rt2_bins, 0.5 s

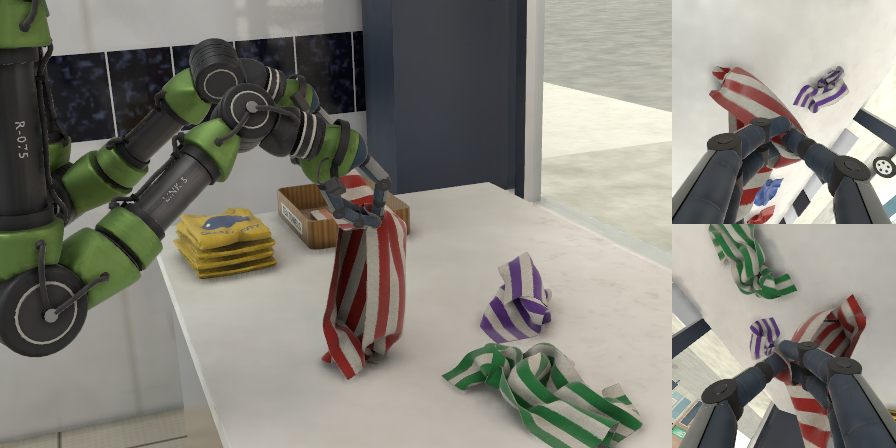R 506 -96 293, 53 17 -83, -82 34 -45, 0, tips 0 -5 146, 12 4 147, -12 5 147. L 508 92 320, 47 -8 -88, 86 27 44, 0, tips 0 7 145, 12 -3 147, -12 -3 147. Base. Camera 97 -1167 644, 30 90 -30, 94 -33 -5

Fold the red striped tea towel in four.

0 139 150 167 102 135 143 255 128 128 128 128 128 128 128 128 128 120 134 99 98 123 144 255 128 128 128 128 128 128 128 128 128 128 128 128
